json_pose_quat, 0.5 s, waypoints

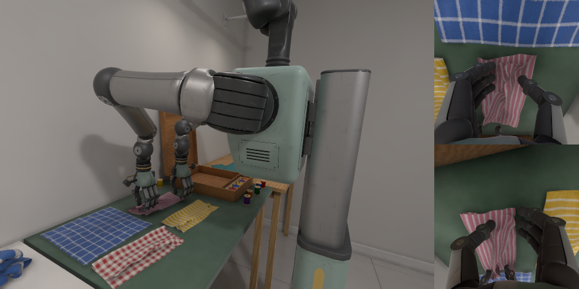R 494 -154 35, 0 0 -100, -100 7 0, 39, tips 0 -29 145, 23 28 146, 0 28 146, -23 28 146. L 547 21 33, -1 -1 -100, 100 -7 -1, 40, tips 0 30 145, 23 -27 147, 0 -28 147, -23 -28 147. Base. Camera -90 622 437, 45 -88 -16, -88 -47 5
{"right": {"position": [0.494, -0.154, 0.035], "rotation": [0.001, -0.681, 0.732, 0.000], "gripper": 0.039, "thumb": [0.000, -0.029, 0.145], "index": [0.023, 0.028, 0.146], "middle": [0.000, 0.028, 0.146], "ring": [-0.023, 0.028, 0.146]}, "left": {"position": [0.547, 0.021, 0.033], "rotation": [0.001, -0.730, -0.683, 0.004], "gripper": 0.040, "thumb": [0.000, 0.030, 0.145], "index": [0.023, -0.027, 0.147], "middle": [0.000, -0.028, 0.147], "ring": [-0.023, -0.028, 0.147]}, "base": [0.000, 0.000, 0.000]}

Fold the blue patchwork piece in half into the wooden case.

{"right": {"position": [0.494, -0.154, 0.069], "thumb": [0.000, -0.030, 0.145], "middle": [0.000, 0.027, 0.146]}, "left": {"position": [0.547, 0.022, 0.067], "index": [0.023, -0.028, 0.147], "middle": [0.000, -0.027, 0.147]}}
